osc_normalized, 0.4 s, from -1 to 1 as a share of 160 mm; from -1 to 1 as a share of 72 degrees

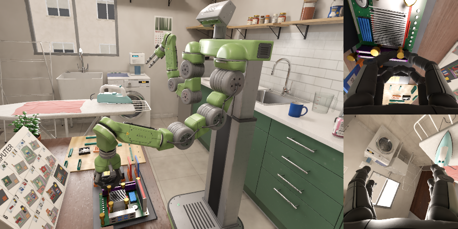R 222 -631 1231, 24 -75 -62, 74 56 -39, 126, tips 18 -74 147, 18 74 147, -18 74 147, -18 -74 147. L 607 271 837, 5 -17 -98, 99 17 2, 11, tips 19 12 146, 18 -14 146, -18 -4 143, -18 6 143. Base. Camera 583 984 1381, -29 -90 -34, -96 29 4

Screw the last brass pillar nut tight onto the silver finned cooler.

[0.000, 0.000, 0.000, 0.000, 0.000, 0.000, -1.00, 0.000, 0.000, 0.000, 0.000, 0.000, 0.000, 0.000, 0.000, 0.000, 0.000, 0.000, 0.000, -0.016, 0.004, -0.009, 0.001, 0.001, -0.117, 1.00, 0.000, 0.000, 0.000, 0.000, 0.000, 0.000, 0.000, 0.000, 0.000, 0.000, 0.000, 0.000, 0.000, 0.000, 0.000]
